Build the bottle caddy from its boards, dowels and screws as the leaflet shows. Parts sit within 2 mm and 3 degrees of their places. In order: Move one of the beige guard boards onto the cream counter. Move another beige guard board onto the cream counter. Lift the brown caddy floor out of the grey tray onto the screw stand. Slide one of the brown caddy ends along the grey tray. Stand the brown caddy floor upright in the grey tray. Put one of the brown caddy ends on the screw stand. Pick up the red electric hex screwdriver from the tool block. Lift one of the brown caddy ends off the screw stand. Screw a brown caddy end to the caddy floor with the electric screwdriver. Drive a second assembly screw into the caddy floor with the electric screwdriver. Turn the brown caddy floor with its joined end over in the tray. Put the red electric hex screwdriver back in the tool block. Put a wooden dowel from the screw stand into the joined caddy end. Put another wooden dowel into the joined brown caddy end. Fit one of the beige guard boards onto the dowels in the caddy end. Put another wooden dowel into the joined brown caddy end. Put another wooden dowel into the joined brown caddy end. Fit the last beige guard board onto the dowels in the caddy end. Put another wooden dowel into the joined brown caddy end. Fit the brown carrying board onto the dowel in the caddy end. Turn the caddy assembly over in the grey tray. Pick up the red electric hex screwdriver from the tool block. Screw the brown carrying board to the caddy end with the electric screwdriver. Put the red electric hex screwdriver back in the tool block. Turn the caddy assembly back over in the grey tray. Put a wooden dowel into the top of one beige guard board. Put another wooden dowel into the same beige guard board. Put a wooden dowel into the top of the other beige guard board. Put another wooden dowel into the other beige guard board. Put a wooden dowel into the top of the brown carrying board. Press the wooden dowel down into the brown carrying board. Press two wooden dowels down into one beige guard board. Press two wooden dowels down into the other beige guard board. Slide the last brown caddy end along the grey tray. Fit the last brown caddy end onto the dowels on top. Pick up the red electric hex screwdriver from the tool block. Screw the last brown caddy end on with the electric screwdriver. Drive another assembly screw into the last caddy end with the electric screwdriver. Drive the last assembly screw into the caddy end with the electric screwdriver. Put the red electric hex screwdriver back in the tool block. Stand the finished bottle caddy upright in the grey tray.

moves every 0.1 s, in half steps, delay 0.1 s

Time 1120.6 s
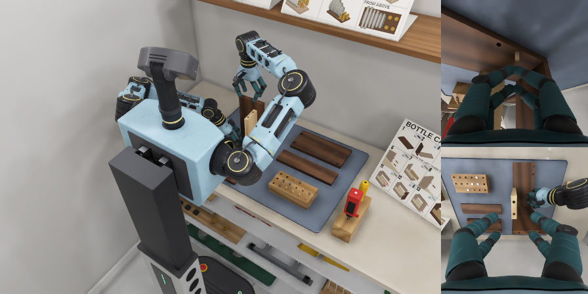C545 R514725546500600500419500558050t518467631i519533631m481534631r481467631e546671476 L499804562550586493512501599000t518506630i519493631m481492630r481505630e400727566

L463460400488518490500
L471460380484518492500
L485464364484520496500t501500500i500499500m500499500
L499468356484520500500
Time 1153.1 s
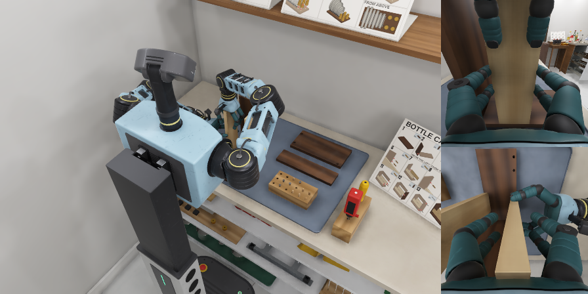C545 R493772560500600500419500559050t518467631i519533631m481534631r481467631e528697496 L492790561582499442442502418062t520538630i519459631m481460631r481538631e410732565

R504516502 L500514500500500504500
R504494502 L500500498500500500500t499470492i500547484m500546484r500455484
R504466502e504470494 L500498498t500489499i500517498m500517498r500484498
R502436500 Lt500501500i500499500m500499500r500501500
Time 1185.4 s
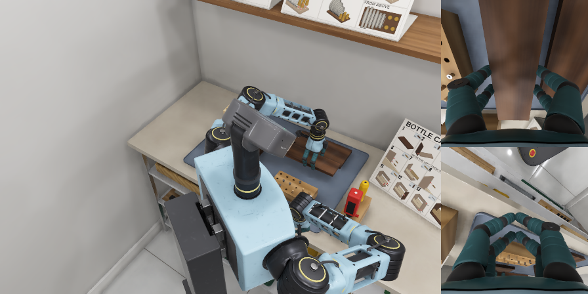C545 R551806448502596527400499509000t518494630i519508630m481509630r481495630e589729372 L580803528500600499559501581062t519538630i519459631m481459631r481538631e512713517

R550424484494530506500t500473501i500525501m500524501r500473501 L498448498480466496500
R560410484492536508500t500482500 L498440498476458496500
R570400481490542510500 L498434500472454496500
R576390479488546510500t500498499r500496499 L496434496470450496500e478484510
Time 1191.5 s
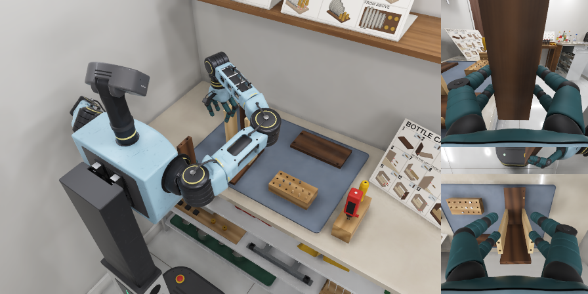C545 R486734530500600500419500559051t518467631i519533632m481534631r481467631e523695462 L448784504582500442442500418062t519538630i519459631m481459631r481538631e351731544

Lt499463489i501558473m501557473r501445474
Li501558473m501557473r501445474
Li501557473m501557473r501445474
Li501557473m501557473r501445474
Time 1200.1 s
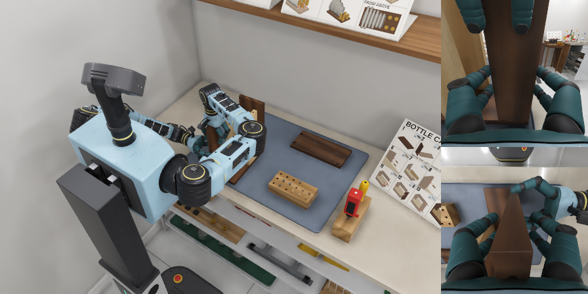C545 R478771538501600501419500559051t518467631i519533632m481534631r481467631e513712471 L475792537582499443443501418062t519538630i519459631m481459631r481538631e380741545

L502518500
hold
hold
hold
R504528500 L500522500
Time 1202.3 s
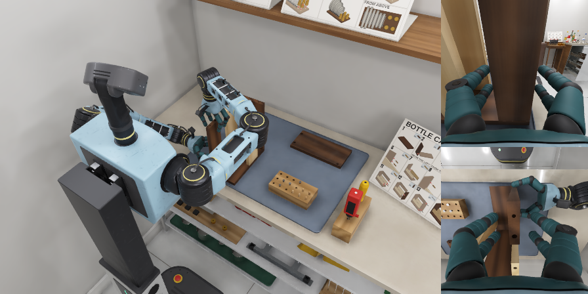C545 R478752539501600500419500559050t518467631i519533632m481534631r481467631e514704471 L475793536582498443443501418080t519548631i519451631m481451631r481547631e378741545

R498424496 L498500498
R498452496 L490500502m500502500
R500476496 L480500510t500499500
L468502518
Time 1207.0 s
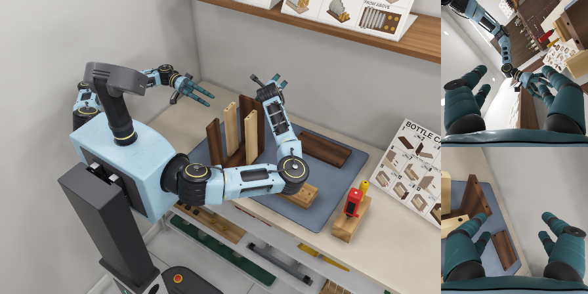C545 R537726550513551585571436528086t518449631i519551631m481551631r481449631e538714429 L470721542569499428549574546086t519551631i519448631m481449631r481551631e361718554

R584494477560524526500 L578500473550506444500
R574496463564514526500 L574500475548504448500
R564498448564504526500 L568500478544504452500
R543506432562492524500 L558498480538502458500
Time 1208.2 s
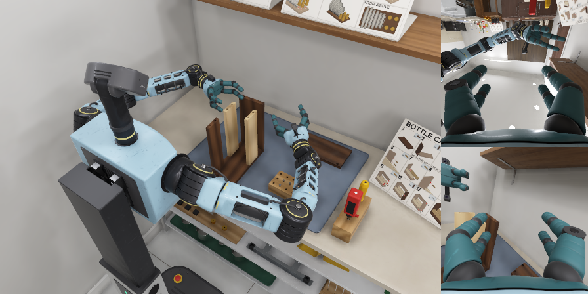C545 R547735518477485596595475519086t518449631i519551631m481551631r481449631e534719396 L496721534563500423577500563086t519551631i519448631m481449631r481551631e388725553

R433562408474446518500
R443552420474454514500
R454544432476462512500
R464534448480470508500
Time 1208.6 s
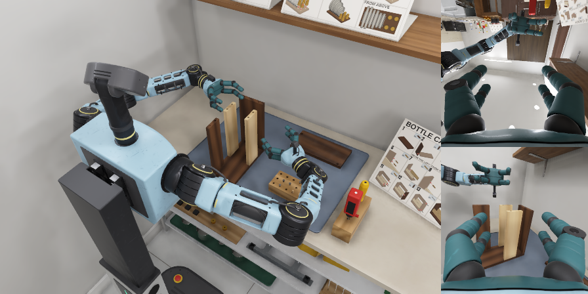C545 R535746501450494586586490550086t518449631i519551631m481551631r481449631e533716391 L496721534563500423577500563086t519551631i519448631m481449631r481551631e388725553

R472526460486478506500
R480516474490486504500
R488508486496492502500
R494502496498496500500
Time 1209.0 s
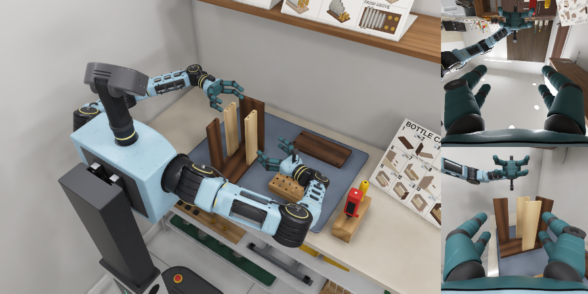C545 R530751494438499579579500562086t518449631i519551631m481551631r481449631e533715390 L496721534563500423577500563086t519551631i519448631m481449631r481551631e388725553

hold
R496498500
hold
hold
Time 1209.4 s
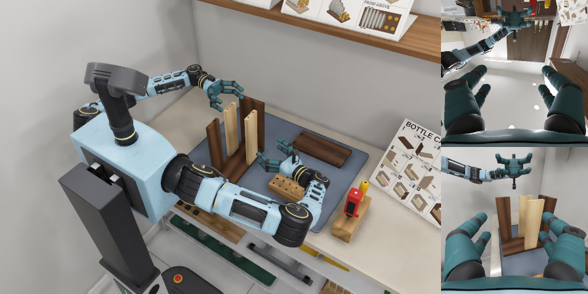C545 R529751493437500577577500563086t518449631i519551631m481551631r481449631e533715390 L496721535563500423577500563086t519551631i519448631m481449631r481551631e388725553

hold
R496498500 L494500500
R494498502 L492500502
hold
R494498502
hold
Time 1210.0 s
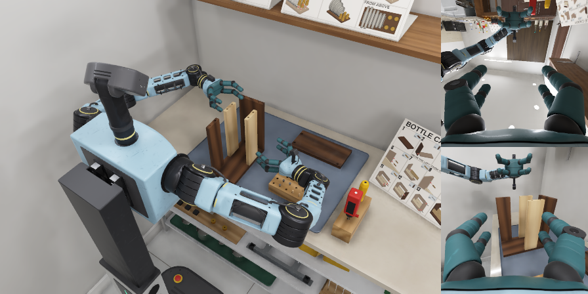C545 R529751493437500577577500563086t518449631i519551631m481551631r481449631e533715390 L495721535563500423577500563086t519551631i519448631m481449631r481551631e387725553

hold
hold
B502500503
B508498515
B518495533
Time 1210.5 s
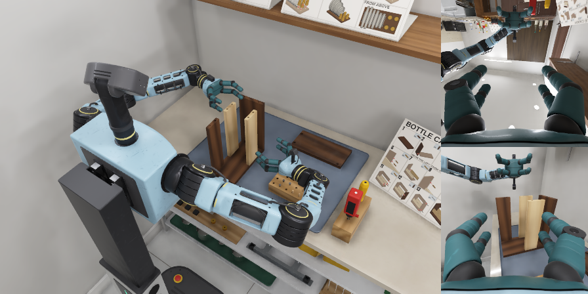C545 R529751494437500577577500563086t518449631i519551631m481551631r481449631e533715391 L495721535564500423577500564086t519551631i519448631m481449631r481551631e387725553

B527494549
B533493558
B534493560
B530493554
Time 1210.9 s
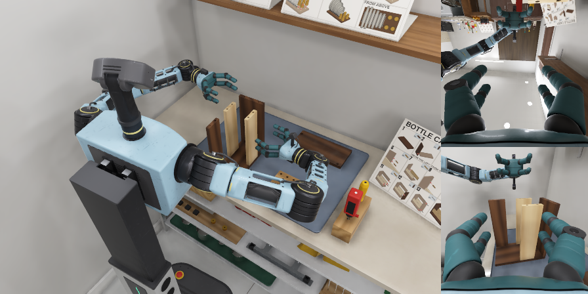C545 R529751515427500568568500573086t518449631i519551631m481551631r481449631e546715414 L490721552573500432568500573086t519551631i519448631m481449631r481551631e381725555

B522495541
B512497522
hold
hold
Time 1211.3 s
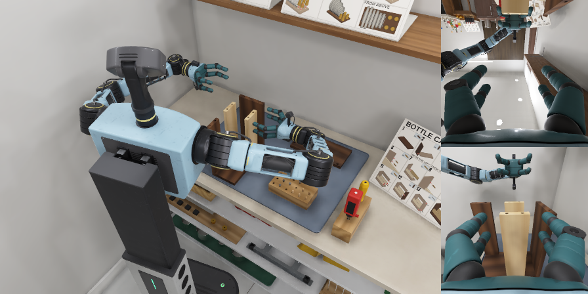C545 R526752537419500559559501581086t518449631i519551631m481551631r481449631e556715437 L483722568581500441559500581086t519551631i519448631m481449631r481551631e373725557

hold
R500500504
hold
hold
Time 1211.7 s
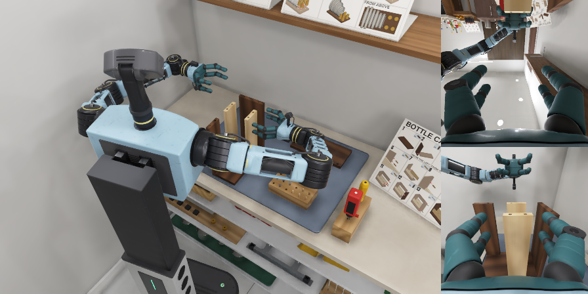C545 R526751535419500559559500581086t518449631i519551631m481551631r481449631e556715437 L483721566581500441559500581086t519551631i519448631m481449631r481551631e374725557

hold
hold
R496498496 L496498496
R498506500e500512504 L498508498e504508500
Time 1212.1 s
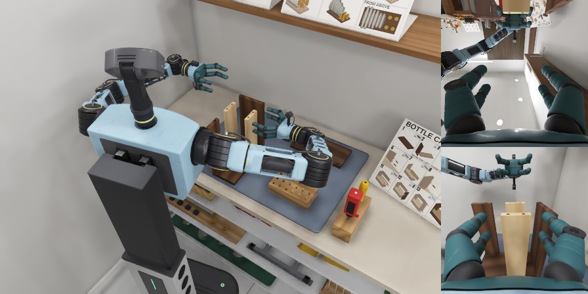C545 R526751536419500559559500581086t518449631i519551631m481551631r481449631e556715437 L483721567581500441559500581086t519551631i519448631m481449631r481551631e374725557

R498520502e500524504 L498520500e504522500
R498536500e500540504 L498536500e504538500
R496550498e500550504 L496550500e504548500
R496560498e500558506 L496560498e504554498
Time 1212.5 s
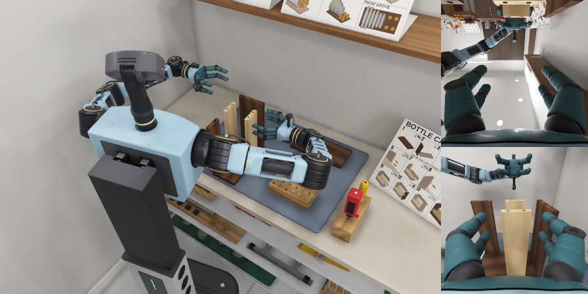C545 R526754536419500559559500581086t518449631i519551631m481551631r481449631e556718437 L483724567581500441559500581086t519551631i519448631m481449631r481551631e374728557

R496558498e500556506 L496558498e504554500
R498556498e500556506 L496556498e504554500
R498550498e500554502 L498550498e504552500
R498548498e500554502 L498550498e504552500
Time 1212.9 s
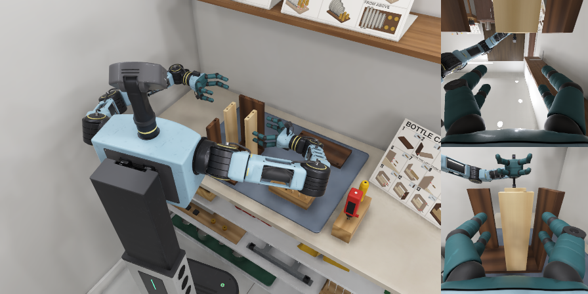C545 R526765536419500559559500581086t518449631i519551631m481551631r481449631e556727437 L483734567581500441559500581086t519551631i519448631m481449631r481551631e374737557

R496548498e500554502 L498548498e504552500
R496552498e500554504 L496552498e502552500
R496550498e500554504 L496550498e502550500
R498548500e500552504 L496550498e502550500
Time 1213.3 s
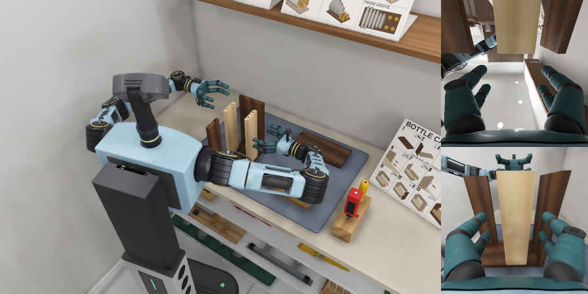C545 R526773536419500559559500581086t518449631i519551631m481551631r481449631e556736437 L483743567581500441559500581086t519551631i519448631m481449631r481551631e374746557

R498546500e500550502 L496546498e502548500
R498546498e500550502 L496546498e504548500
R496542498e500546502 L498542498e504546502
R496532498e500544498 L498532498e502542502
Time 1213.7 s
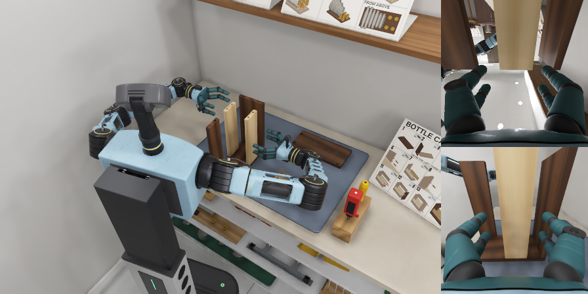C545 R526782536419500559559500581086t518449631i519551631m481551631r481449631e556745437 L483752567581500441559500581086t519551631i519448631m481449631r481551631e374754557

L498518498
R498506498
hold
L496500498
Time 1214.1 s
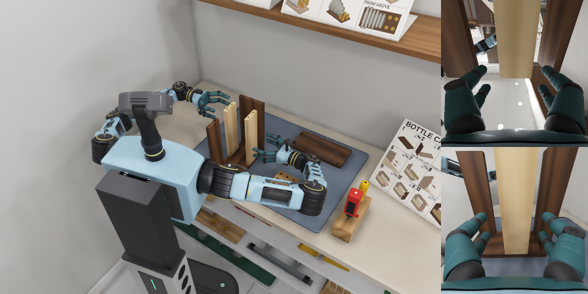C545 R526786536419500559559500581086t518449631i519551631m481551631r481449631e556750437 L483756567581500441559500581086t519551631i519448631m481449631r481551631e374760557

hold
R498500500
hold
R498506500 L496510498
R500522502 L496530500
R500534504 L494556502
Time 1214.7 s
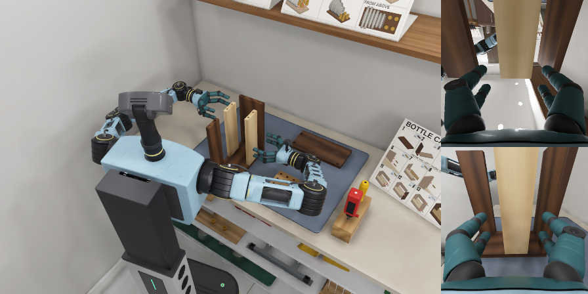C545 R526786536419500559559500581086t518449631i519551631m481551631r481449631e556750437 L483757567581500441559500581086t519551631i519448631m481449631r481551631e374760557

R498540506500498500500 L494578504
R494532508 L494592504
R488520508 L494604504
R486508508 L492606502500498500500
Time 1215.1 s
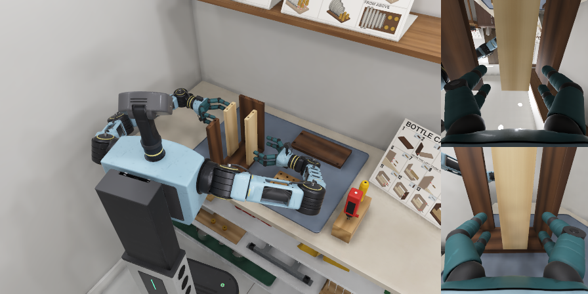C545 R526792537419500558558500581086t518449631i519551631m481551631r481449631e555754440 L483768568581500441559500581086t519551631i519448631m481449631r481551631e376764555

R490502504 L494602502
L494590502
L496576500
L500558498
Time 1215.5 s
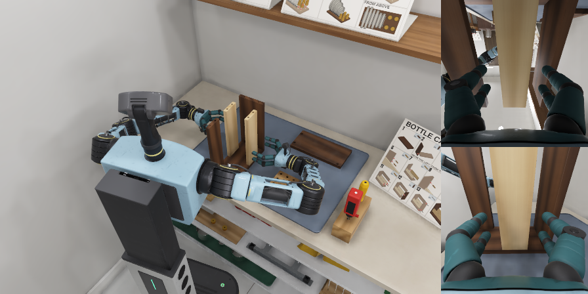C545 R525794538419500558558500581086t518449631i519551631m481551631r481449631e555755441 L482786569581499442558500581086t519551631i519448631m481449631r481551631e379771552

L508536492
L510518490
hold
L502500496
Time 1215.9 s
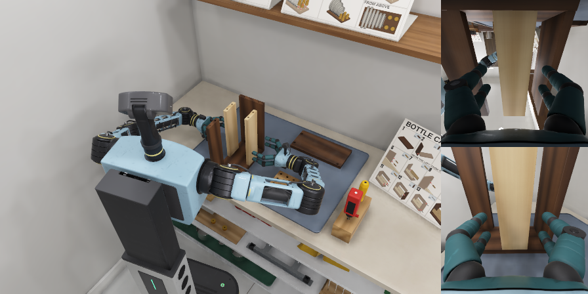C545 R525794538419500558558500581086t518449631i519551631m481551631r481449631e555755441 L483794568581500442558500581086t519551631i519448631m481449631r481551631e383773551

hold
L498498498
hold
R496498500 L498498498
R484498506 L508498490
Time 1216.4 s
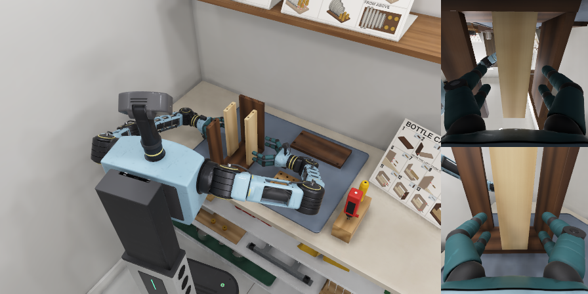C545 R525794538419500558558500581086t518449631i519551631m481551631r481449631e555755441 L484794568581500442558500581086t519551631i519448631m481449631r481551631e383773551

R472498516500500498500 L522496480
R462498522 L532496472
R458500524 L536498472
R462500522 L530500476
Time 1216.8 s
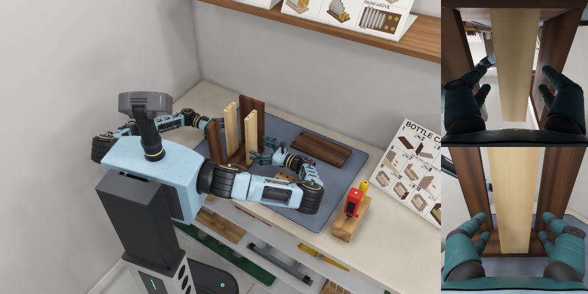C545 R522794540419500558558500581086t518449631i519551631m481551631r481449631e555755442 L487794565581500442558500581086t519551631i519448631m481449631r481551631e384774550

R468498518 L524500478
R480498512 L514498486
hold
L500498496
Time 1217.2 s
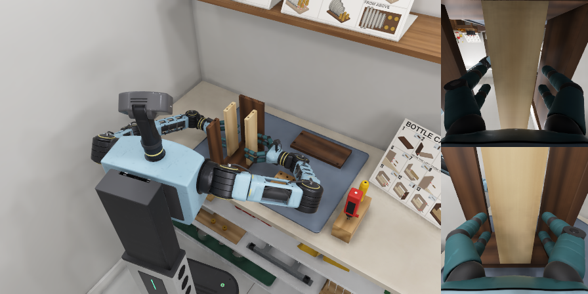C545 R516794544419500558558500581086t518449631i519551631m481551631r481449631e555757444 L492794562581500442558500581086t519551631i519448631m481449631r481551631e387775550

Rt500504500i500495500m500496500r500505500 Lt500496500i500504500m500504500r500495500
Rt500511500i500487500m500489500r500512500 Lt500488500i500511500m500511500r500488500
Rt500511500m500489500r500512500 Li500511500m500511500r500488500
Rt500511500i500488500m500489500r500512500 Lt500489500i500511500m500511500r500488500
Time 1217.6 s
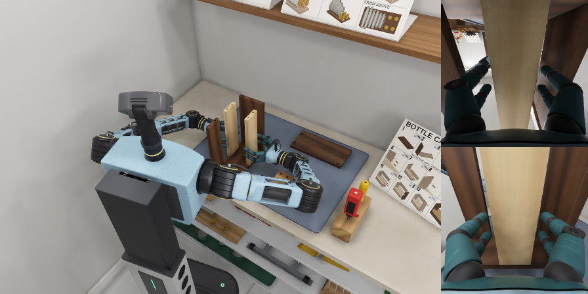C545 R516794544419500558558500581078t518453631i519547631m481548631r481453631e555757444 L492794561581500442558500581079t519547631i519452631m481452631r481547631e387775550

Rt500510500i500499500m500489500r500505500 Lt500501500i500511500m500510500r500495500
Rt500512499i500480498m500481498r500520498 Lt500487499i500519498m500519498r500480498
Rt500527494i500457488m500459489r500542488 Lt500471494i500541489m500542489r500458488
Rt500540486i500440471m500441473r500558472 Lt500457485i500557474m500557473r500441472
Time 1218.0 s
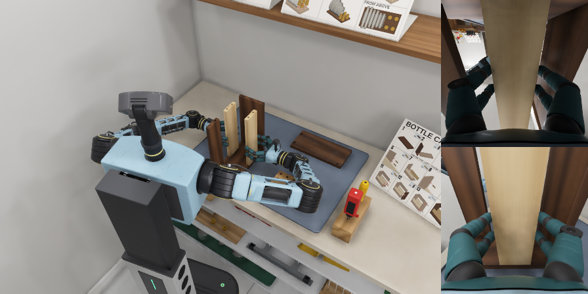C545 R516794544419500558558500581065t518460632i519542631m481542631r481460631e555757444 L492794561581500442558500581065t519541631i519460632m481460632r481541631e387775550

Lt500459486
hold
Lt500461487m500557473r500444473
hold
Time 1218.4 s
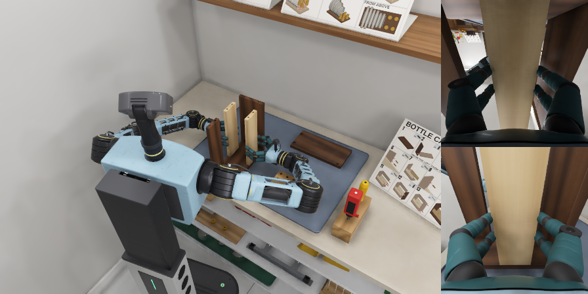C545 R516794544419501558558500581062t518462631i519540631m481540631r481461631e555757444 L492794561581500442558500581062t519539631i519460631m481460631r481539631e387775550

hold
hold
hold
hold
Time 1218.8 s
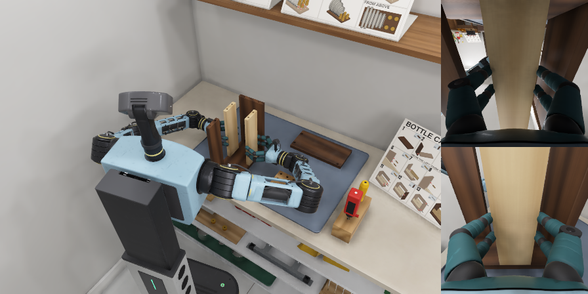C545 R516794544419501558558500581062t518462631i519540631m481540631r481461631e555757444 L492794561581500442558500581062t519539631i519460631m481460631r481539631e387775550

hold
hold
hold
hold
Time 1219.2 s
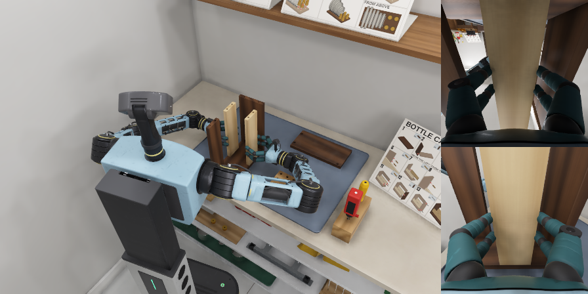C545 R516794544419501558558500581062t518462631i519540631m481540631r481461631e555757444 L492794561581500442558500581062t519539631i519460631m481460631r481539631e387775550

hold
R498488498 L496488498
R498474498504500498500 L496474498502498500500
R496456498512498494500 L494454496510496494500
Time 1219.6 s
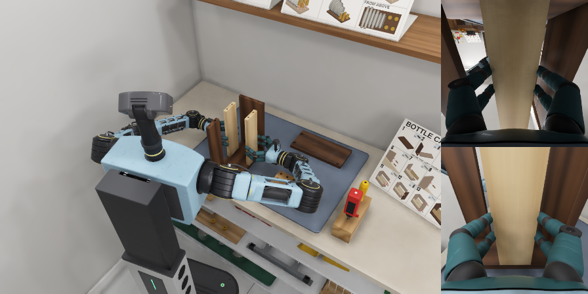C545 R516794544419501558558500581062t518462631i519540631m481540631r481462631e555757444 L492794561581500442558500581062t519539631i519460631m481460631r481539631e387774550

R494440498520496488500 L488438494520496486500
R492428498532494478500 L484428492532494478500
R490422500542492472500 L484422492540492472500
R490426500550490470500 L484426492546490470500
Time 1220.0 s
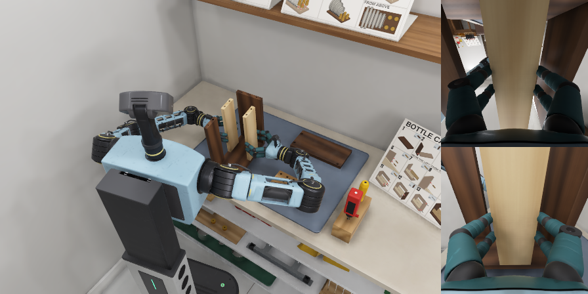C545 R516786544418500557556489582062t518462631i519540631m481540631r481462631e556754443 L492785561582501443556488582062t519539631i519460631m481460631r481539631e382773551

R492436500552490468500 L482434492550490468500
R490446500552490470500 L482446490552490468500e464494502
R490454500552490470500 L482454490552490468500
R490462500554490470500 L482462490552490470500
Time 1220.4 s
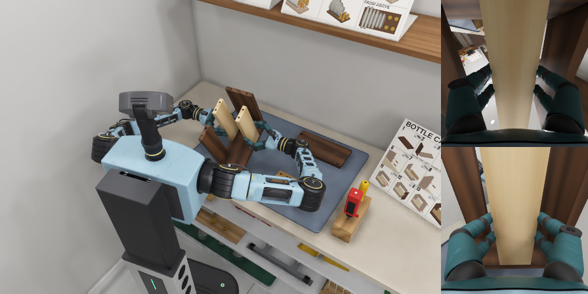C545 R515775545415500552546455577062t518462631i519540631m481540631r481462631e556752442 L490774560586501448546455576062t519538631i519460631m481460631r481539631e374772551

R490470500554490472500 L482470490552492470500
R490480500554490472500 L482480490552492472500
R490488500554490474500 L482488490552492472500
R490492500554492474500 L482492490552490474500
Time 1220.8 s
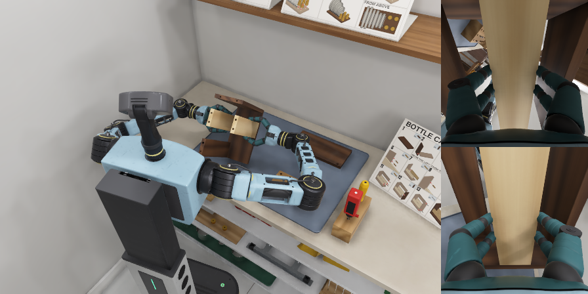C545 R513770545411500546532426560062t518462631i519540631m481540631r481462631e556752444 L487769559589501453532426560062t519538630i519460631m481460631r481539631e369773550

R490496500554492474500e498510520 L482494490554490474500
R488496500554490476500e498508522 L482496490554490476500
R488496500554490476500 L482496490554490476500
R490496500556490476500 L484496490554492476500
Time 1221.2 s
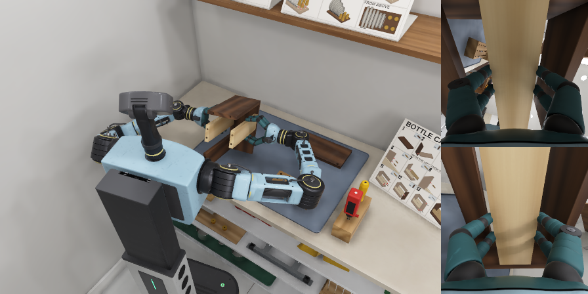C545 R512769545409500541516407534062t518462631i519540631m481540631r481462631e556754447 L485769557591501459516407534062t519538630i519460631m481460631r481538631e365775548

R490496500556490478500 L484496490554492478500
R490494500556490478500 L484496488556492478500
R488494500556490480500 L484494488556490480500
R488488500556490480500 L482488488556490480500
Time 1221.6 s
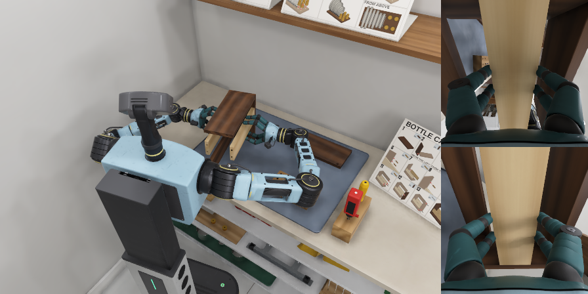C545 R511769546407499536502400502062t518462631i519540631m481540631r481461631e555756450 L483769556593501464502400502062t519538630i519460631m481460631r481538631e362778545

R488480500556490482500 L484480490556490480500
R488468500556492482500 L484468490556492482500
R490458500556490482500 L484460488556492482500
R490458500558490484500 L484458488556490484500
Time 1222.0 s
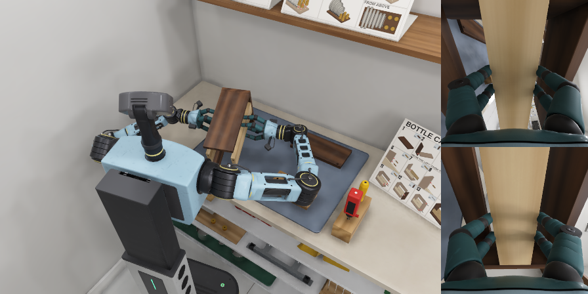C545 R509767546405499530491405469062t518462631i519540631m481540631r481461631e554758453 L481766555596501470492406468062t519538630i519460631m481460631r481538631e358779542

R488464500558490484500 L484464488558490484500
R488474500558490486500 L484474490558490486500
R488482500558490486500 L484484490558492486500e484498494
R488494500558490486500 L486494488558492486500e484502490
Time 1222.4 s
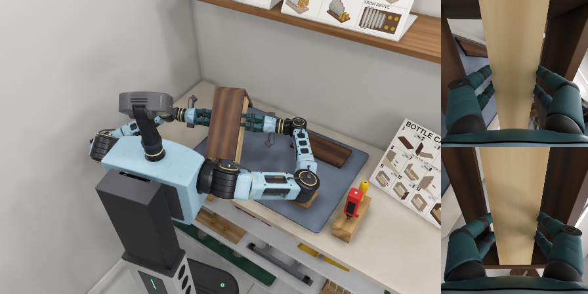C545 R507761547403499524486423438062t518462631i519540631m481540631r481461631e554759457 L479761553597501477486423438062t518538630i519460631m481460631r481538631e355778542

R488502500558492488500 L486504488558492488500
R488514500558492488500 L486516488558490488500
R488526500558490490500 L484526488558490490500
R488538500558490490500 L486538488558492490500
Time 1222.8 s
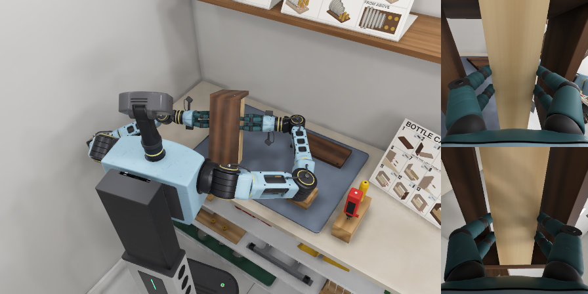C545 R506762547402499518485450415062t518462631i519540631m481540631r481462631e552762460 L477761552598501482485450414062t518538630i519460631m481460631r481538631e351779539

R488548502558490492500 L486548490558492492500
R488556500556492492500 L486556490554492492500
R490558500550492494500 L488558490550492494500
R492554498534494494500 L490554490536494496500
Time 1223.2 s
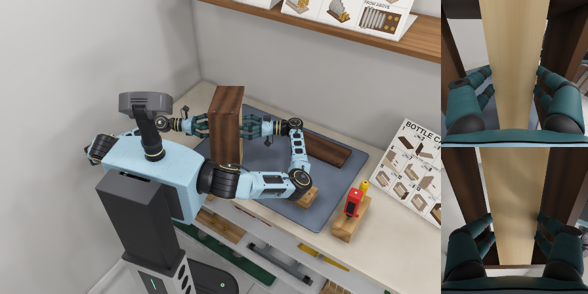C545 R504770548401499512488483402062t518462630i519540631m481540631r481462631e549767465 L475770551599501488489483402062t518538630i519460631m481460631r481539631e349783533

R494544498520498496500 L492544494
R496528498 L494530496508500500500
R498518498 L496518496
R498510498 L498510496
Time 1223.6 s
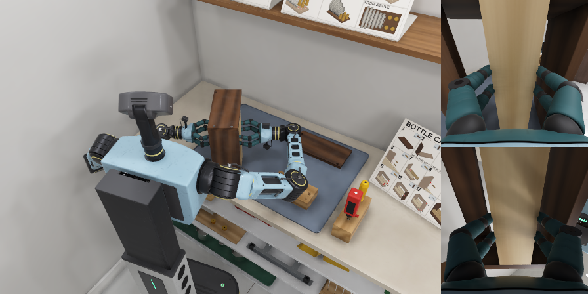C545 R503778548400499509491500400062t518462630i519540631m481540631r481462631e546771467 L474778550600501491491500400062t518538630i519460631m481460631r481539631e348788527

R498508498 L498506496
hold
R498504498502500500500t500530493i500452483m500453484r500545484 L496504496500500500500t500470493i500546484m500546484r500455484
Rt500510499i500482498m500483498r500517498 Lt500490499i500517498m500517498r500483498
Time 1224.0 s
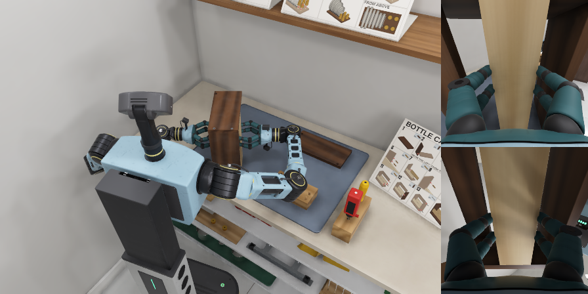C545 R503780548400499509491500400062t518462630i519540631m481540631r481462631e545771467 L474780550600501491491500400062t518538630i519460631m481460631r481538631e349789526

Rt500499500i500501500m500501500r500499500 Lt500501500i500499500m500499500r500501500
Rt500497500i500503500m500503500r500497500 Lt500503500i500497500m500497500r500503500
Rt500495500i500505500m500505500r500496500 Lt500505500i500496500m500496500r500505500
Rt500488500i500511500m500512500r500488500 Lt500513500i500490500m500490500r500513500
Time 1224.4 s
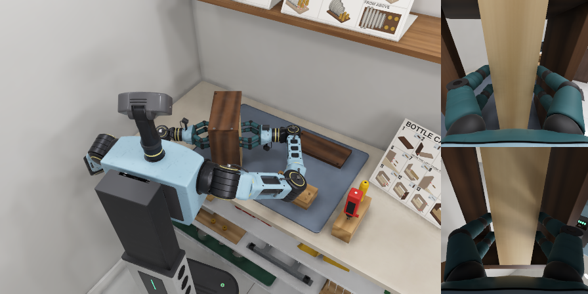C545 R503780548400499509491501400067t518459631i519543631m481543631r481459631e545771468 L474780550600501491491500400067t519540630i519456631m481456631r481540631e349789526

Ri500511500r500489500 Lt500511500i500490500m500489500r500511500
Rt501494500i500505500m500505500r500493500 Lt500507500i500495500m500495500r500507500
hold
hold
